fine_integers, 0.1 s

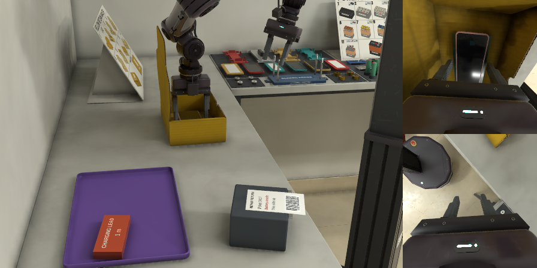R 355 -256 159, 15 27 -95, 98 4 17, 49. L 468 59 38, 0 0 -100, -71 -70 0, 81. Base. Camera -322 1165 594, 51 -75 -42, -83 -56 0
35460,-25590,15903,-20699,-22115,-4700,4949,46796,5879,3835,-28960,12165,85,8143,0,0,0

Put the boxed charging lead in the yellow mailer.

35451,-25575,15915,-20704,-22124,-4690,4949,46347,6270,7552,-28947,12154,86,8143,12,-20,-1
